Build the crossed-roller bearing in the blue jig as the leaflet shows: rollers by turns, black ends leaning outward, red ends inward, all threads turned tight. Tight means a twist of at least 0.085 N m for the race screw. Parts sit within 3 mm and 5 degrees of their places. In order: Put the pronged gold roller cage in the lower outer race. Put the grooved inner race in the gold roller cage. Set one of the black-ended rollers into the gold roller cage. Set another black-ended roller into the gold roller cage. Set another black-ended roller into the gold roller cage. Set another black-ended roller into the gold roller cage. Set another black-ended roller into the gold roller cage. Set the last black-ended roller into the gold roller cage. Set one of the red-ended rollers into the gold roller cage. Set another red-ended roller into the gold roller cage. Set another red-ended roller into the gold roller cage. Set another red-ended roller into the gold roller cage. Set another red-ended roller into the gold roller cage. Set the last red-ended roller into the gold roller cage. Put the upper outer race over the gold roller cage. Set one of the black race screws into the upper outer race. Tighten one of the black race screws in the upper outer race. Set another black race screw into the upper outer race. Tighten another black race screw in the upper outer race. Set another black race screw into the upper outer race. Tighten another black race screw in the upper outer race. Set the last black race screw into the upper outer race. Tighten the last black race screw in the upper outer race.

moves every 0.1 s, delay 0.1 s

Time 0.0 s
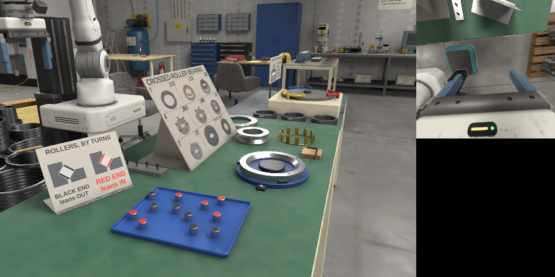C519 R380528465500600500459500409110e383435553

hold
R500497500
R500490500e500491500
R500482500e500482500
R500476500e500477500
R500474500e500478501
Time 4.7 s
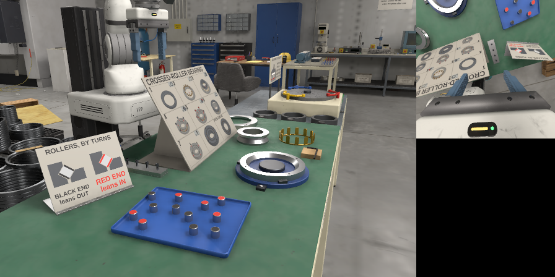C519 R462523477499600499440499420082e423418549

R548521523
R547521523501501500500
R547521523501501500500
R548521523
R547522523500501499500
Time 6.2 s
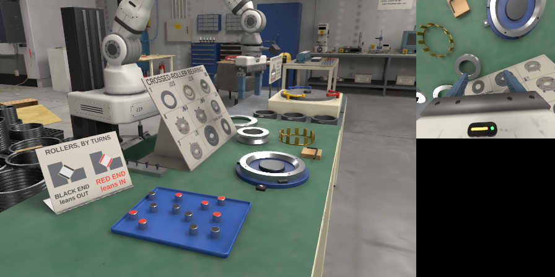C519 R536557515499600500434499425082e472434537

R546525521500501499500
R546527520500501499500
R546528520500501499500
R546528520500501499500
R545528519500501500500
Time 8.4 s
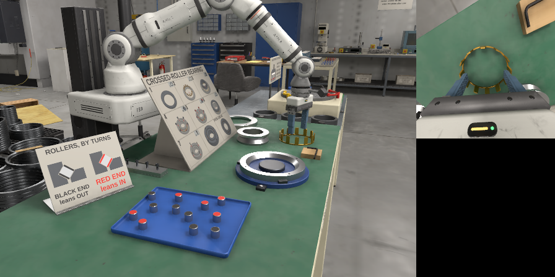C519 R582594537500600500430500428082e510474545

R500511500500500500523
R499507500
hold
R500500500
hold
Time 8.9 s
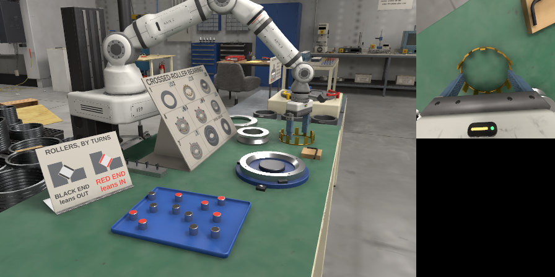C519 R582598537500600500430500428101e512477545

hold
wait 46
R500490500
R500480500
R499469500
R497465497
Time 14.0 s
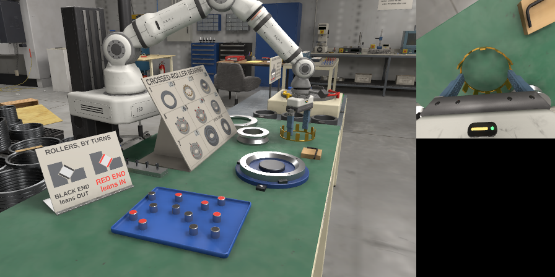C519 R582593537500600500430500428101e510475545

R493469487
R487478476500499500500
R481489463
R477495454500498500500
R473499450500498500500
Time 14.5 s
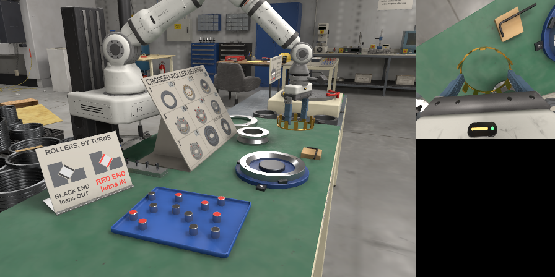C519 R576581525500600500431500428101e504464540

R473499449500498500500
R473500449500498500500
R474499449500497500500
R474499449
R473499449499498500500
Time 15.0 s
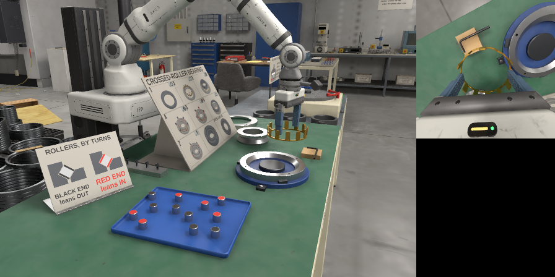C519 R562581497500600500434501424101e497460525

R473500449499498500500
R473499449500498501500
R475499451500498501500
R477499455500498500500
R482500466
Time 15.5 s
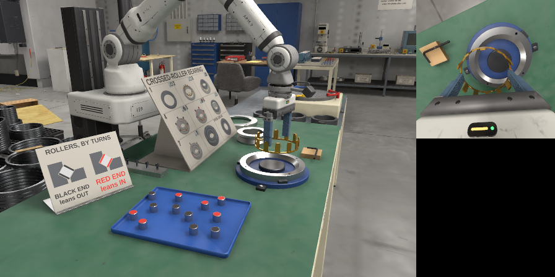C519 R549581471500600500437500422101e490460511

R488500477500499500500
R494499489
hold
R500499500499500500500
hold
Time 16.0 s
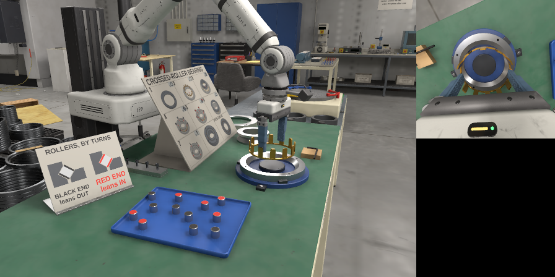C519 R544581462500600500438500421101e487461505

R500499500
hold
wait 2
R501505501
R501511501
R502515502500501501500
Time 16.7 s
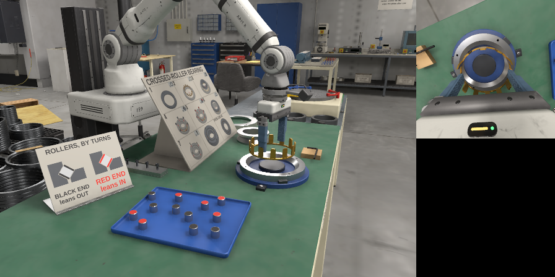C519 R544582462500600500438500421101e487462505

R502516502
R501515501
R500513501
R500512500
R500511500
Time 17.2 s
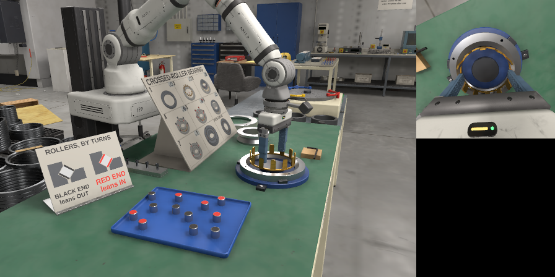C519 R545590463499600500438499422101e490467503

R500509500
R500506500
hold
hold
hold
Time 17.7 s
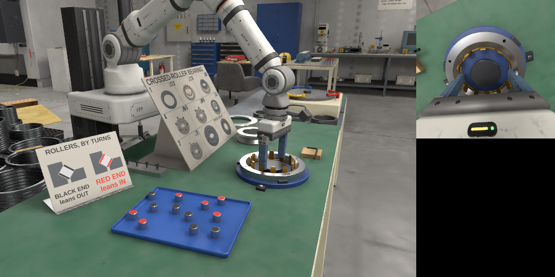C519 R545594463499600500438499422101e491470503

R500500500500500500490
R500500500500500500490
R500500500500500500490
R499500501500500500493
R499499501
R500499500
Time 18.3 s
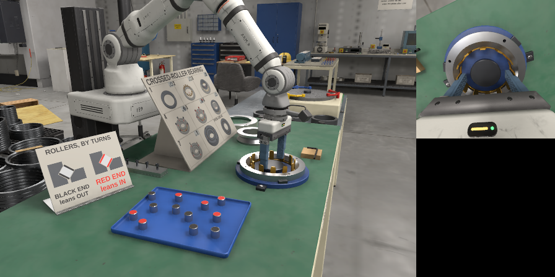C519 R545594463499600500438499422088e491470503

hold
hold
hold
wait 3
R500491500
R499483502
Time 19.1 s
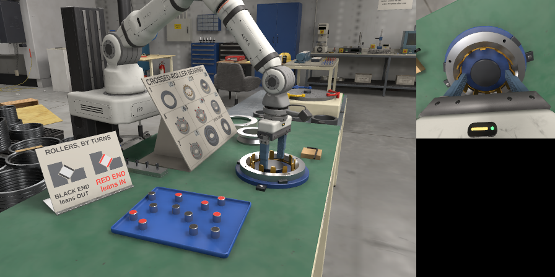C519 R545594463499600500438499422088e491470503

R498476511
R497476524500500500460
R498484537500500500460
R496495547500500500460
R496500552500500500460
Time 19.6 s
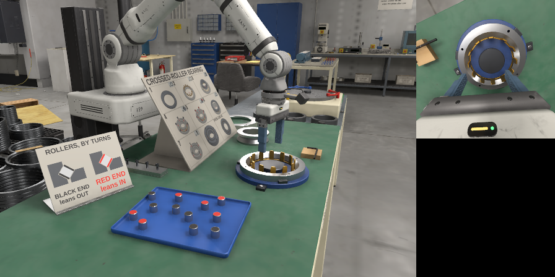C519 R544584472499600500438499422083e489460509

R496500553500500500460
R495500553501500500463
R495501552
R496501552
R496501552500500500500
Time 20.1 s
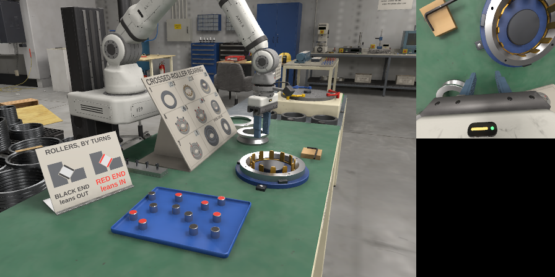C519 R542584499500600500438500422038e489452523

R496500552
R496501552
R497503548
R497506542
R498511527
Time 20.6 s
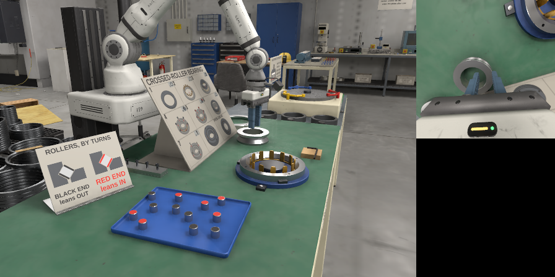C519 R540585527500600500438499422028e490448538

R498514512
R499510503
hold
hold
hold
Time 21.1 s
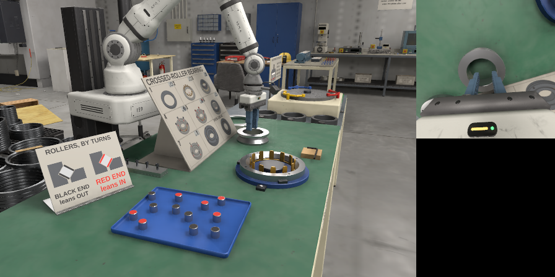C519 R539590534500600500438500422028e493450542

hold
hold
hold
R501505501
R503510502
R502513501
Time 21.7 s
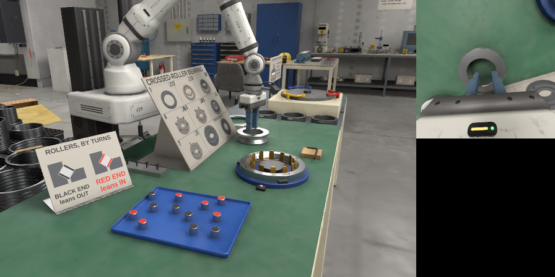C519 R539590534500600500438500422028e493450542

R501513500
R500512500
R500511500500500499536
R501507500
hold
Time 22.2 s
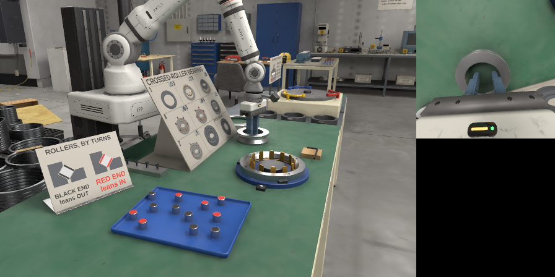C519 R540597535500600500438500422028e497455542

hold
hold
hold
hold
hold
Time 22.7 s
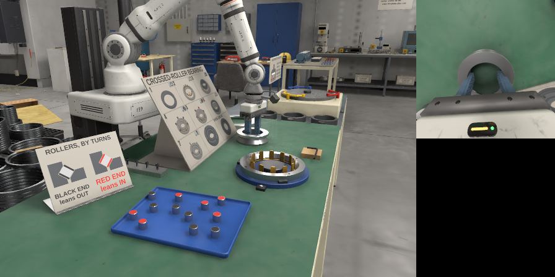C519 R540598535500600500438500422053e498455542

hold
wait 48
R499492500
R499484500
R500471500
R500462498
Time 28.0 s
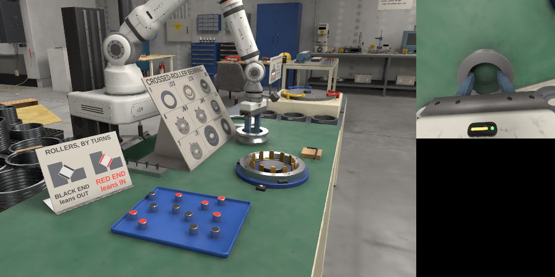C519 R540595535500600500438500422053e497454542

R501462491
R501469480
R502481466
R503490455
R503495449
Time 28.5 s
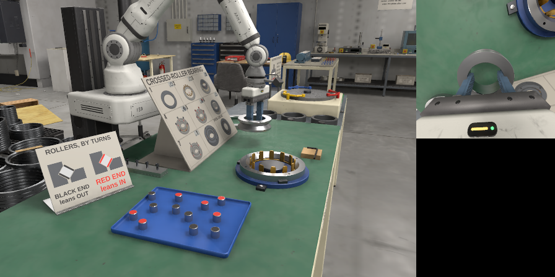C519 R541582524500600500438500422053e489446539

R503495447
R503494446
R504495446
R504495446
R503495447
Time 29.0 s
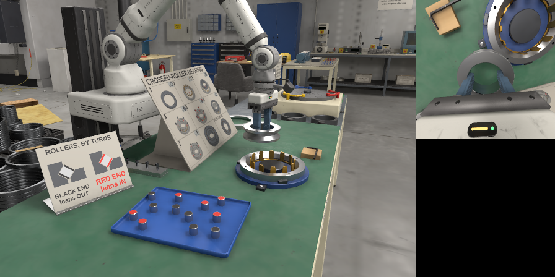C519 R543582496500600500438500422053e488451523

R503494447
R503494449
R503495455
R503495462
R502494473
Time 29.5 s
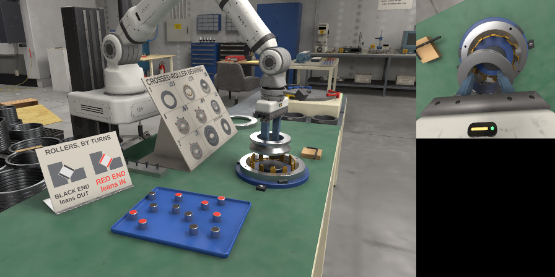C519 R545583469500600500438500422053e488459509

R501494482
R500494492
hold
hold
hold
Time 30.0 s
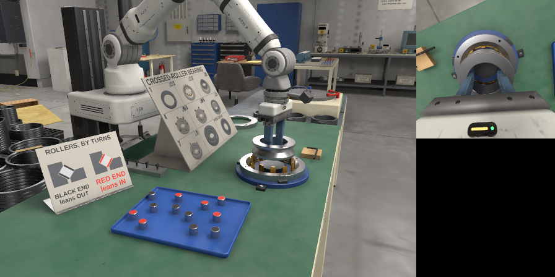C519 R545583463500600500438500422053e488462505

hold
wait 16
R499500501
R498506501500501500500
R498510501
R499508500
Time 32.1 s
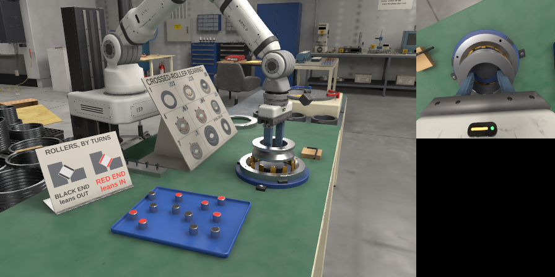C519 R545585463500600500437500422053e488463505

R499507500
R499507500
R499507501
R500505501
R499503501
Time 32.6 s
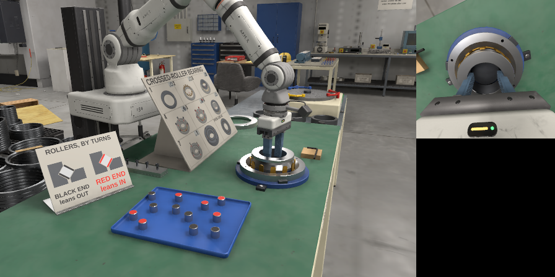C519 R545592463500600500437500422053e490468503

R499502500
R500500500
R500500500
R500501500
hold
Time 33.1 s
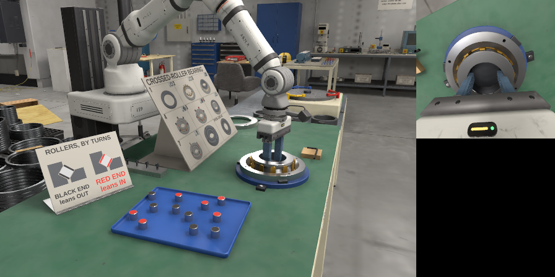C519 R545595463500600500437500422053e491470502

hold
hold
hold
hold
hold
hold
R500501500500499500500
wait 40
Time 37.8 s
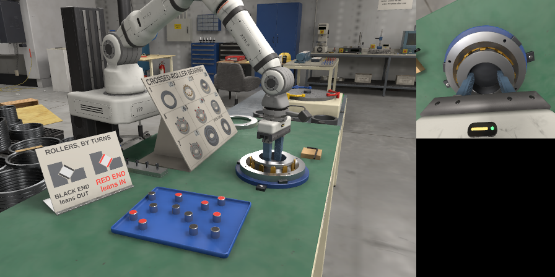C519 R545595463500600500438500422053e491470502

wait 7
R500500499500500500490
R500500499500500500490
R500500499500500500490
R499501501500500500494
hold
hold
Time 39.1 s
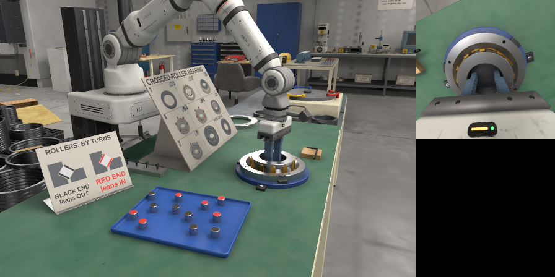C519 R545595462500600500438500422038e491470502

R499495500
R499486500
R496478497501498501500
R491475490502494503500
R485481481503489505494
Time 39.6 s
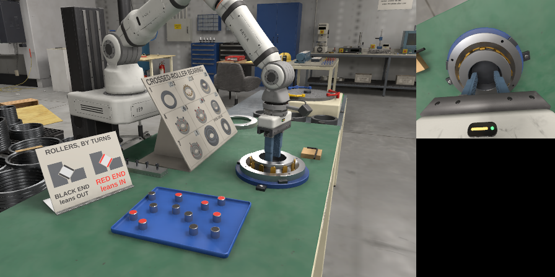C519 R545590462500600500439500421038e490467503

R480492474504485507500
R477501471505483508500
R476503469505483509500
R476502469504483509500
R476502469503482509500
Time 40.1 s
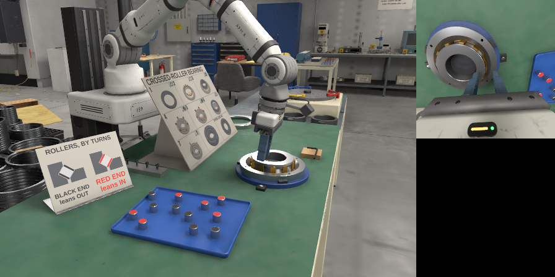C519 R535585449486599506461500408032e486471495

R476502469502482509500
R476502469501483510500
R476502468501483510500
R477502468501482510500
R476502468500482509500
